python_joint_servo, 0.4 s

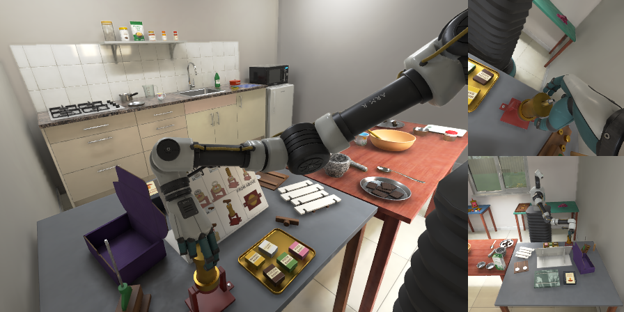R joints 33 38 64 69 -109 -98, 442 -430 182, 0 0 -100, -3 100 0, 62, tips 14 9 124, 23 85 125, 6 85 126, -10 40 66, -21 39 60. Torso joints 456. Base. Camera 571 -54 594, -47 -78 -41, -84 53 -5
arm.servo_j([0.575, 0.656, 1.109, 1.202, -1.903, -1.707])
arm.gripper.move(0.062)
arm.move_thumb(0.014, 0.009, 0.124)
arm.move_index(0.023, 0.085, 0.125)
arm.move_middle(0.006, 0.085, 0.126)
arm.move_ring(-0.010, 0.040, 0.066)
arm.move_little(-0.021, 0.039, 0.060)
torso.move(0.456)
base.move(0.000, 0.000, 0.000)

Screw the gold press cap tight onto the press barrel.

arm.servo_j([0.578, 0.652, 1.106, 1.190, -1.913, -1.712])
arm.move_thumb(0.015, 0.009, 0.124)
arm.move_middle(0.006, 0.086, 0.125)
arm.move_little(-0.021, 0.039, 0.059)
